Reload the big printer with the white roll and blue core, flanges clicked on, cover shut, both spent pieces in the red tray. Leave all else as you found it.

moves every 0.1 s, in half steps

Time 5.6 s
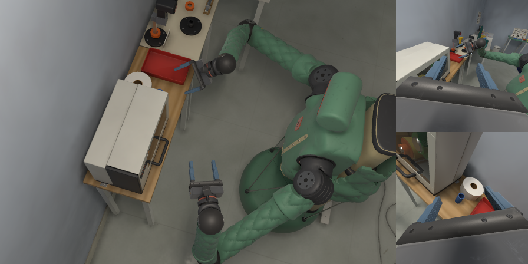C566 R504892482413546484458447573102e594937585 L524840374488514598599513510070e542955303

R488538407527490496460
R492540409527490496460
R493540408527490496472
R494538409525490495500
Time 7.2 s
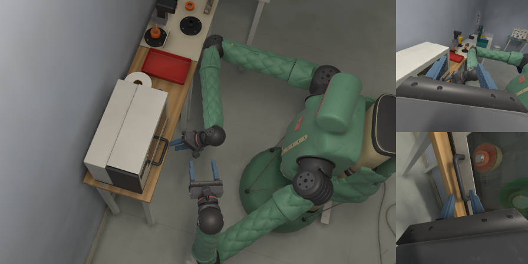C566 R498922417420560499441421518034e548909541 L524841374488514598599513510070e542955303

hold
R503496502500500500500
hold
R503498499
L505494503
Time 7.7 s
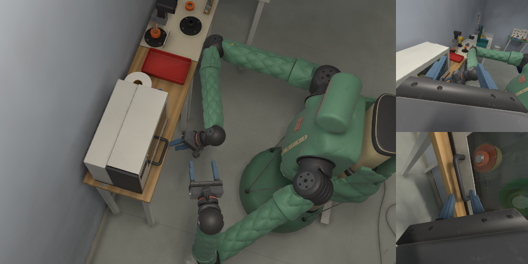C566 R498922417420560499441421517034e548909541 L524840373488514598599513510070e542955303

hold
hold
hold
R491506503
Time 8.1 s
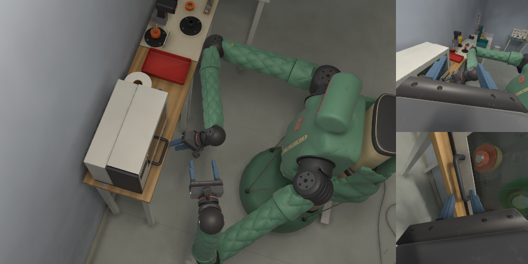C566 R498922417420560499441421517034e548909541 L525840374488514598599513510070e542955303

R477516506 L503496502
R467526506
R462530506
R468526505
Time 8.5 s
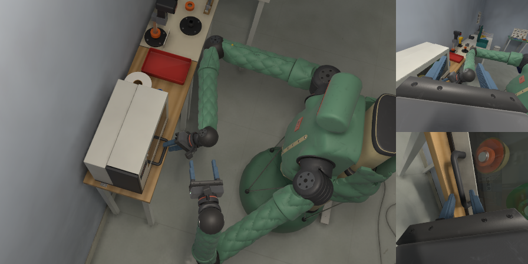C566 R490929418420560499441421517034e549912542 L524840374488514598599513510070e542955303

R475516505
R488508504
hold
hold
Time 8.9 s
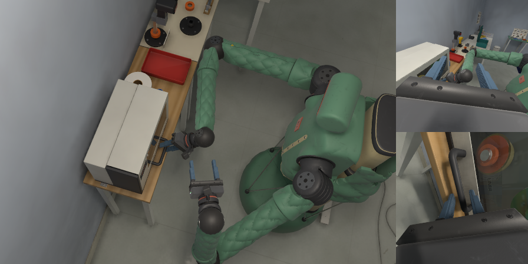C566 R487931418420560499441421517034e550913542 L525840374488514598599513510070e542955303

R502496501500498500475
hold
hold
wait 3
R504496501
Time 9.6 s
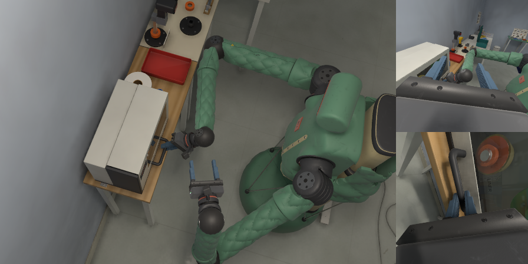C566 R487931418420560498441421517014e550913542 L525840374488514598599513510070e542955303

R515486496498500499500
R530472491
R550452488499500497500
R563434482498500496500
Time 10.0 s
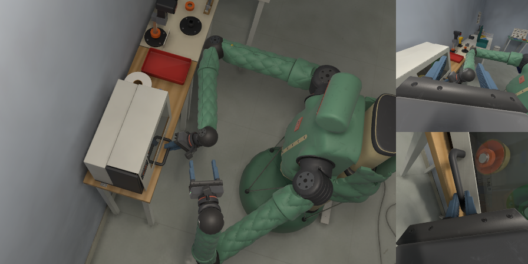C566 R493926417421562498439423517014e549911541 L524840374488514598599513510070e542955303

R568418481498500496504e482428483
R568408481498500496500e481400485
R562400484498500496500e486380488
R551396486498500496500e492394487
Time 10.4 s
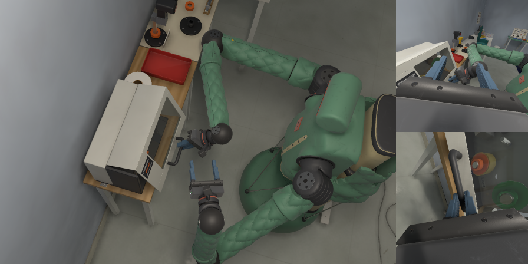C566 R507909413424565497435426519014e545892538 L525840374488514598599513510070e542955303

R544390489497500493500e494424481
R534388492498498496500
R522388496498498496500e500436486
R514386497498500496500e513394499
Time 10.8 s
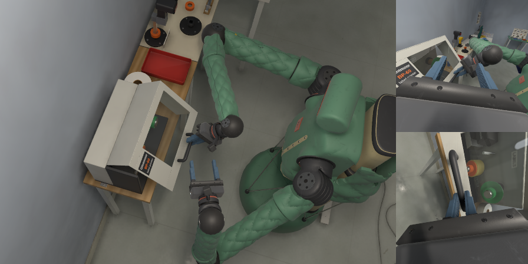C566 R515887410429570496430431520014e544876534 L525840374488514598599513510070e542955303

R504382501499500497500e529356510
R493384503498500499500e530382509
R483382508498498496500
R474388509498498496500
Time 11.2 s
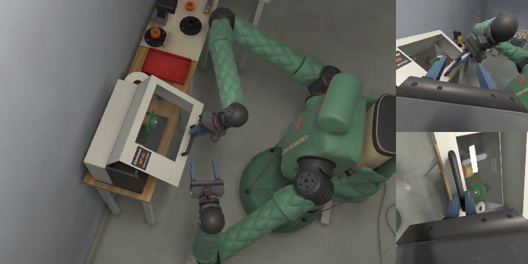C566 R516865410432573495428434521014e550851535 L525840374488514598599513510070e542955303

R465392512498500496500e528426502
R457394514499500497500e532420503 L501498503
R447394517499500497500 L499504509498496499500
R442404518499500494500 L493514517496492495500
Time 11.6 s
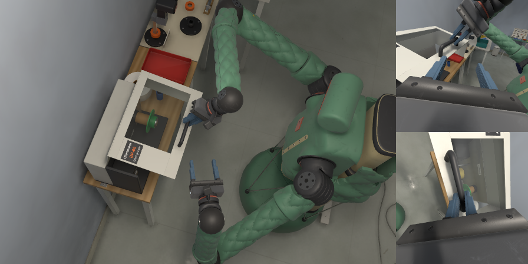C566 R509840412436577494424439522014e556836534 L524841374487514598599513511070e542955303

R432408521498498496500 L485524529493484493500
R427414522498498496500 L478532539492478490500
R421422524498498496500 L475540548491474489500
R417430526499500494500 L471548553487472487500e514504483
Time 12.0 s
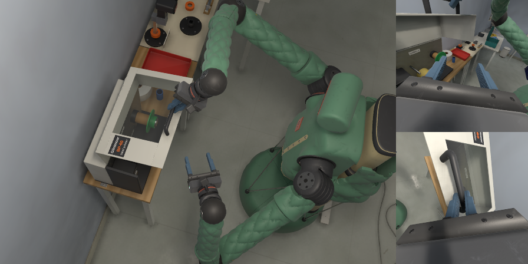C566 R494821416440580492421443523014e557830530 L519848382474521594597506525070e545956299

R411438527499500494500 L470550555486468485500e508498484
R408444529498498496500 L470550555487468484500
R405454529499498497500 L473550554489468485500
R399460530499498497500 L472552556486468485500
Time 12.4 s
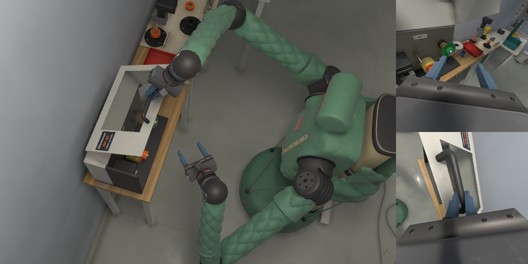C566 R474808422445583491418448524014e556826523 L512860394456534583588499547070e546953295

R400470529498498496500 L472550551486470485500
R398476529498498496500 L471550553487468484500e476488520
R398486529499498497500 L474550552489468485500e473490532
R398494529499498497500 L476550554487468487500e470488537
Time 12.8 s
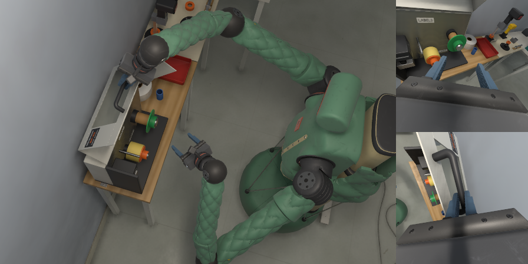C566 R455804428449585490416453525014e554824511 L506871404445546570577495564070e540949299

R409502527498498496500 L475550551486468485500e466488542
R421506524499498497500 L475550551486470485500e466484547
R439508519500498500500 L476550556486470485500e465464530
R459506511500498500500 L476548554487468484500e466442508
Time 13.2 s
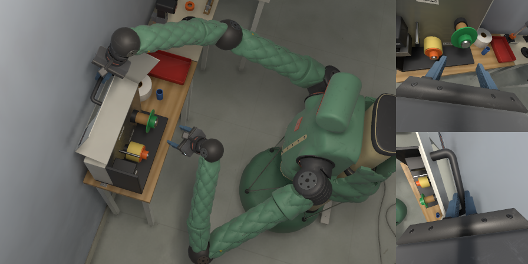C566 R434806434453588489414457526014e552824497 L499884417436560548557495582070e532943307

R471504507 L478548550489468485500e468432505
R477504506 L479548549487470487500e467436516
R479504505499498502500 L481542542489474488500e470444526
R482502505498498499510 L484534538491478489500e474456524
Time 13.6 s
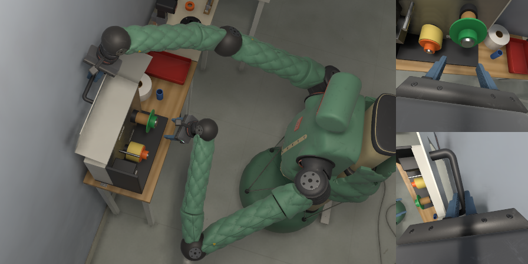C566 R427807436454588489413458526014e551824489 L493895427434570527536498593070e524928311

R492500502500496500509 L489524527494484491500e483468515
L495514518496490495500e489478512
Le498494503
R506498502499500502500 L502500504498500499500
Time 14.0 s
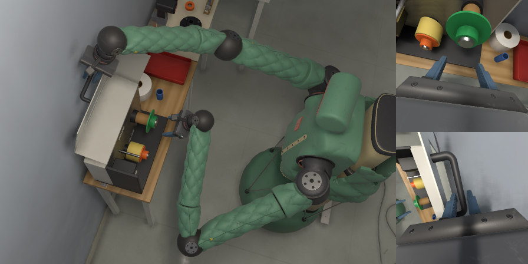C566 R425808435455588488413458525024e551823486 L491899431435574519527500596070e521922314

hold
hold
hold
hold
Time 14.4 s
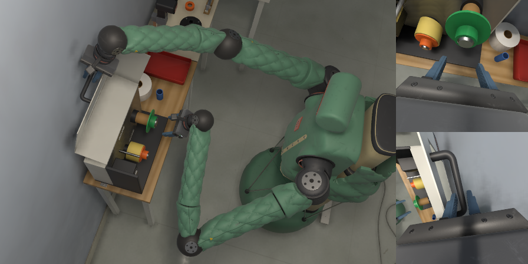C566 R425808436454588488413458525023e551823487 L491899431436574519528500596070e521922314

hold
L492496504e502496494
R507496505 L480496508e500482486
R513484506 L469496510e499474487
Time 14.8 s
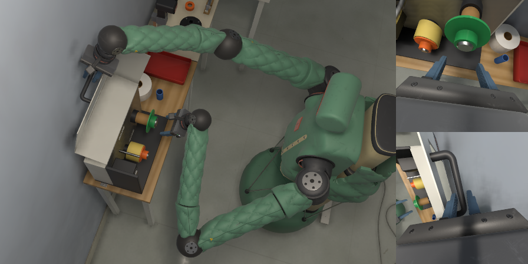C566 R425807436454588488413458525023e551823487 L488899432436574519528500596070e521919313

R523468506 L462496513e498484492
R533446508 L459496513
R544434510 L462496513
R557442505501504503500 L469496510
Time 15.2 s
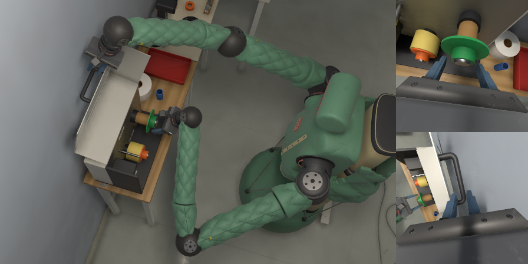C566 R432796437454588488413458526023e554818486 L479899434436574519528500596070e520916314

R572458501501510503500 L477496509500500500460
R584486494501514503500 L488496507500500500460
R591506487499516504500 L499496504502500501460
R596518483499520504500 L502496501502500501490
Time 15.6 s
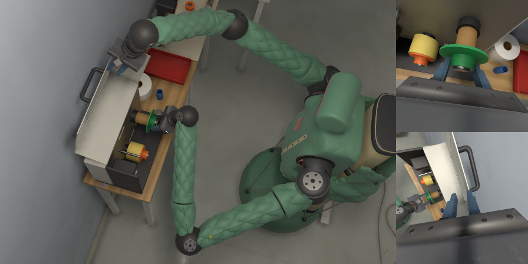C566 R450794436449586494418454535023e557817505 L476899435436574519528500596051e520916315

R599524483499522504500 L502496501500500500490
R599534483495526507500e500526563 L502496501500500500490
R593546488491530506540e495534557 L503496502
R581558492488530507540e502526554 L509498501
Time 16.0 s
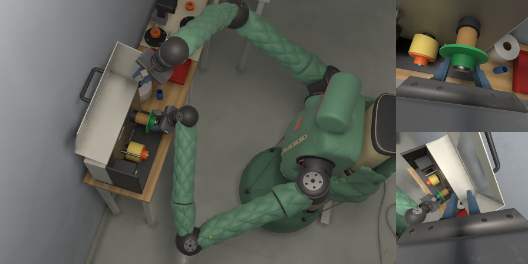C566 R470802432444583502430452552031e559820520 L476899435436574519528500596051e520916315

R568568496487532505540e513510552 L517498497
R559570499484532506525e511516548 L528496495
R553572500482530505500e498532542 L538496490
R547576503482530505500 L546496483e510482468
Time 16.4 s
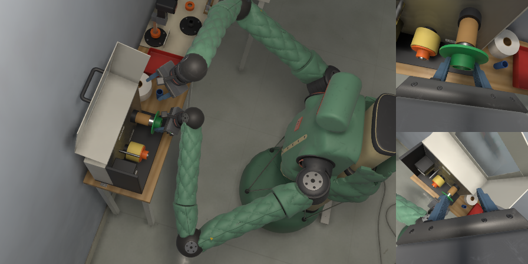C566 R481818432441580506447456572067e562823533 L483899433436574519528500596051e520916313

R538574504482530505500 L545494473500502500500e516466448
R538576504481530506500 L532490449500506500500e530480431
R537574506481530506500 L511488427498508499500
R535576505481530506500 L497486413498510499500
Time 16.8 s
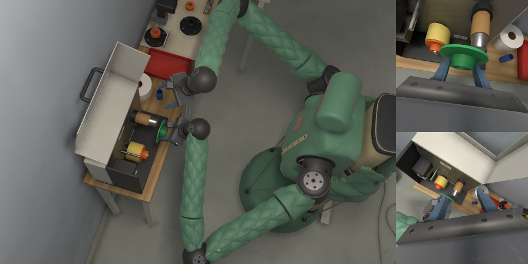C566 R489835432438578509468465588067e561830540 L488898421437574522532500595051e526910299

R534578504481530506500 L493484408500510500500
R530582506481530506500 L493484403500510500500
R527584506481530506500 L497482406500512500500
R521586505481528506500 L496484417500510500500
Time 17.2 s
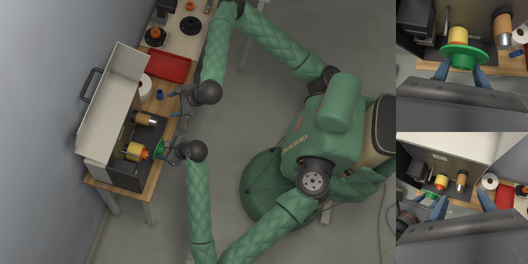C566 R495854433436576512491477597067e559839545 L486895400439574527540500592051e541909277

R514592505483528508500 L496486427500508500500e559504439
R502594504484528506500 L497490447500506500500
R493598500484528506500 L498492464500504500500
R484600499484524506500 L498494482
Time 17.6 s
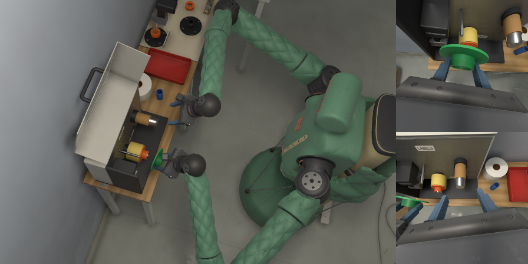C566 R494875433435574516512490599067e555851546 L485893389440574529544500590051e552908267

R474598499487522505500 L502496494
R474584499489518505500
R478570497491514506500e483546489
R485550497492512504500
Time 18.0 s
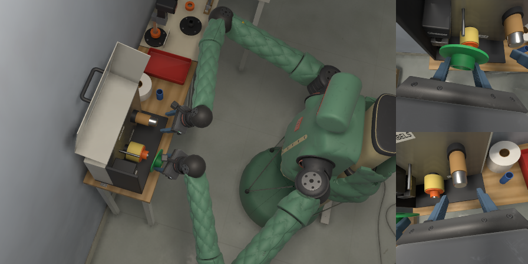C566 R489892432434573518524498597067e551863545 L485893389440574529544500590051e553908266

R491532499496508502500
R497516501
R501502503499500502500
hold
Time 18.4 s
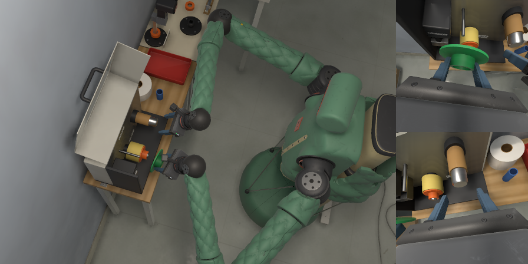C566 R487897432434573519528500596067e551866544 L485893389440574529544500590051e552908266

hold
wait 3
R505494503
hold
hold
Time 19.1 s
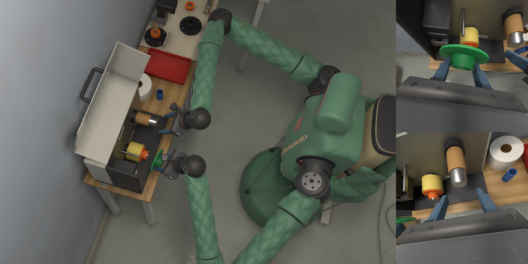C566 R487897433434573519527500596067e551866545 L485893389440574529544500590051e552908266

hold
R487500505
R469502510
R454506514
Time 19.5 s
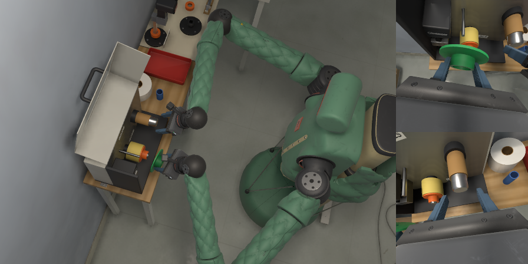C566 R484897433434573519528500596067e551866545 L485893389440574529544500590051e552908266

R444508518498500499500 L502496501500502500500
R440508520
R443508517
R454506514
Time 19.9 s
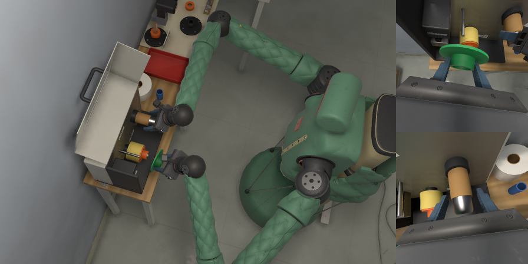C566 R470900437435573519528500596067e550869545 L485893388440574530544500590051e553908266

R466502511
R483498508
hold
R504496501500502500500
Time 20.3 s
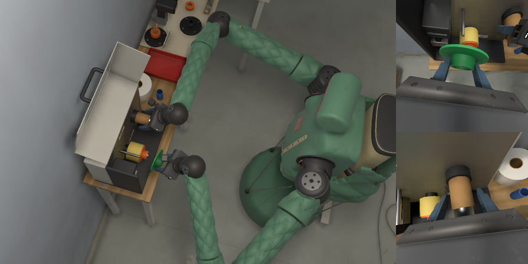C566 R466900438435573519528500596067e550870544 L485893388440574530544500590051e553908266

R504496501500502500473 L503496502
hold
hold
hold
R504498501
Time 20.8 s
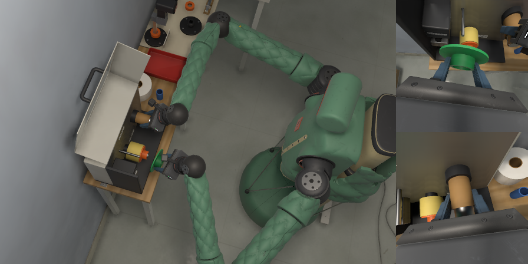C566 R466900438435573519528500596046e550870544 L485893389440574530544500590051e553908266

R519496496500500500494e498500496
R537496492e500498500
R556496485e498502496
R571498481e498502496
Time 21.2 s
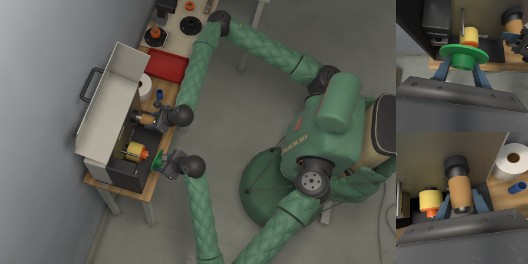C566 R473900436435573519528500596046e550869545 L485893388440574530544500590051e553908266

R581496478
R582496483
R569498513
R555500547501504498500
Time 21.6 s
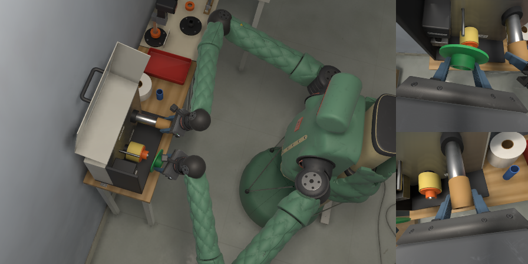C566 R489900434434573519528500596045e551868546 L485893388440574530544499590051e553908266

R541500581499506497500
R529498600498506499500
R520500608498506499500e557512587
R517502606501506498500e559510584
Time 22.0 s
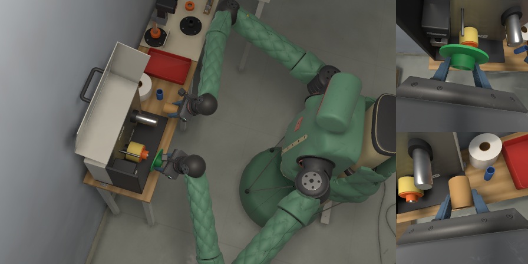C566 R496901454436574521532501595045e562870564 L485893389440574530544500590051e553908266

R511504604501504498500e561514578
R505510605500504500500
R499516608
R492520604500500500500
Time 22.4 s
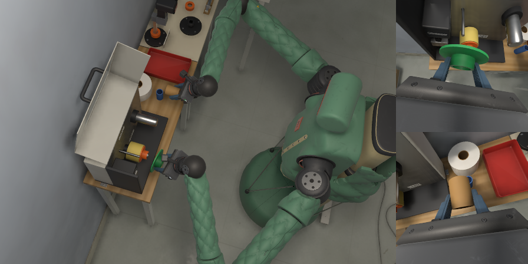C566 R497903474437574523534500594045e576873581 L485893388440574530544500590051e553908265

R484524601e563530560
R480528600500498500500e565524557
R477530598502496501500
R475532597502496501500
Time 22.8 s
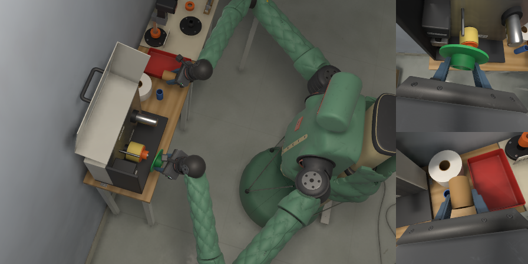C566 R492910498437574522533500594045e591878594 L485893389440574530544500590051e553908265

R473532596499496502500
R473532596499496502500
R475530590501496503500e551522532
R479526577501496503500 Le495508504
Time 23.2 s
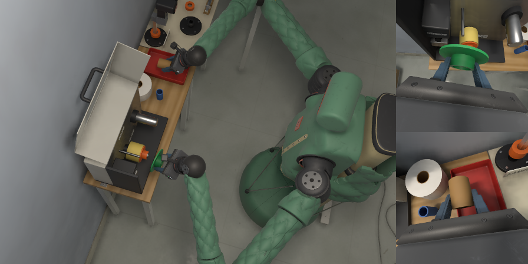C566 R486918519435574520530500595045e604884602 L485893389440574530544500590051e554907265

R485518558e524512511
R490514539 Le490510510
R495498518e500502500
hold
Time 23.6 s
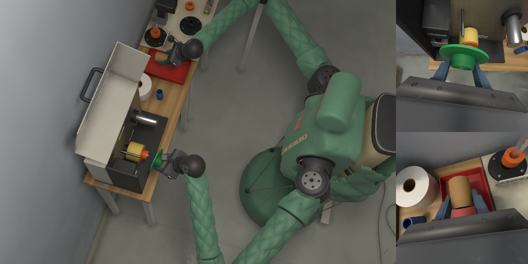C566 R483920528435573519529500596045e609885605 L485893389440574530544500590051e553907265

hold
hold
R496510502
R489522505500498500500
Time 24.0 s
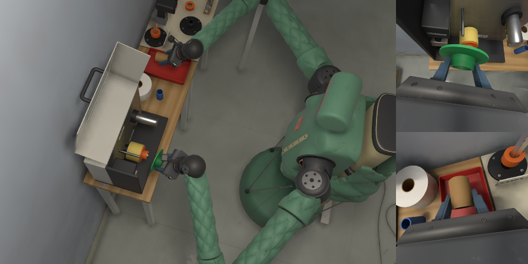C566 R483922528435573520529500596045e609886605 L485893389440574530544500590051e553908265

R483534508
R481540506
R485538504
R491532503
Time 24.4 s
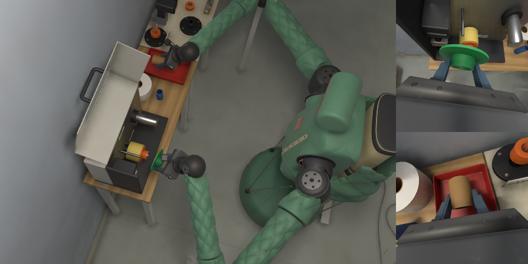C566 R479930529435573519528500596045e607890604 L485893389440574530544500590051e553908265

R496524502
R499520502500500500516
R502510501
Re491498496
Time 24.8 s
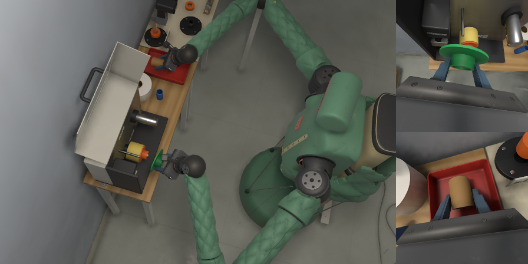C566 R478935530435573519528500596059e607893604 L485893389440574530544500590051e553908265

Le494506508
Re492506494
Le499498502
Re492510494
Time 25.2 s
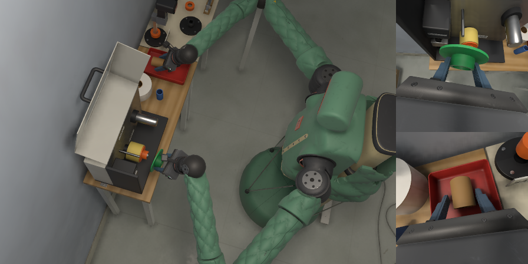C566 R478935529435574519528500596061e607892604 L485893389440574530544500590051e553907265

Le492510509
Re492496497
Le490512510
Re490502493
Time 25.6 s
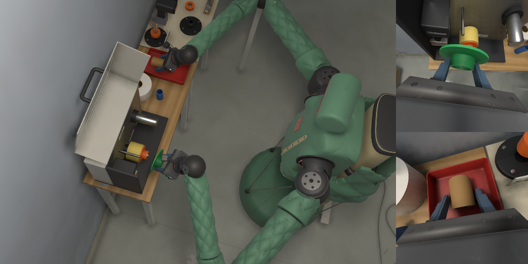C566 R478936530435574519528500596061e607891604 L485894389440574530544500590051e553909266

Le499500502
R504504501e492510494
Le492510509
Re492496497
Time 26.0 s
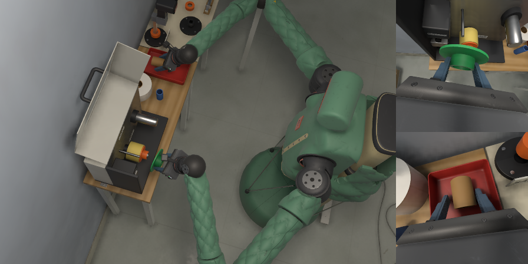C566 R478935530435573519528500596061e607892604 L485893389440574530544500590051e553907265

Le490512510
R500494500e493506495 L502496501e497498505
hold
R506502502
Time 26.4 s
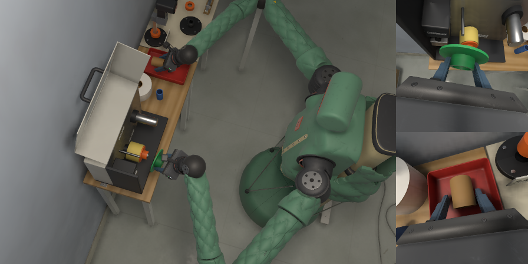C566 R478936529435574519528500596061e607892604 L485894389440574530544500590051e553908265

R507480500
R515464496
R524440490498502499500
R526424486498506496500
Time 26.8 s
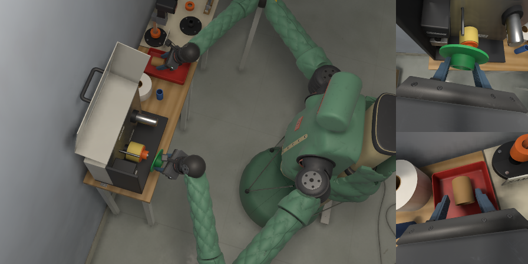C566 R481929529435574519529500596061e608890604 L485894389440574530544500590051e553908265

R513432477492512490500e468468483 L503496499e495506504
R497452469486518481508
R484470467484524477500
R477482467484524477500
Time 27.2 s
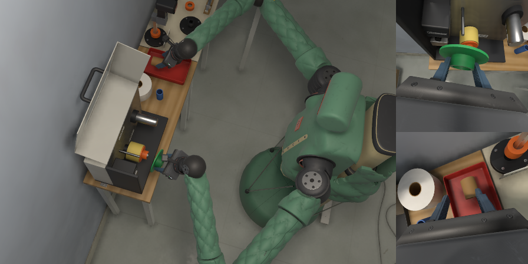C566 R480918523447582520541504591068e599884599 L485894389440574530544500590051e553908265

R477488467483524479500
R478490468483524479500
R477490467483524479500
R475490469483524479500
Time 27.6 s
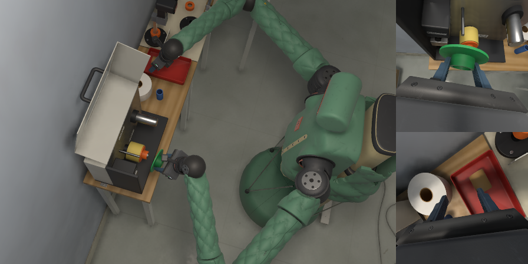C566 R475916515465592517558507581069e586882590 L485894389440574530544500590051e553908265

R477490467484524477500
R477490467484524477500
R475490466483524479500
R477490467485524480500
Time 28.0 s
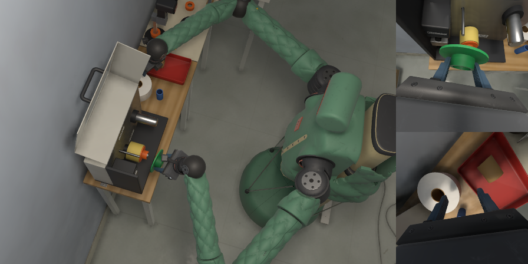C566 R469915508484598509573505568069e575882580 L485894389440574530544500590051e553908265

R479490471486522481500
R481490475487518484500
R486492481489514488500
R493494488494508491500
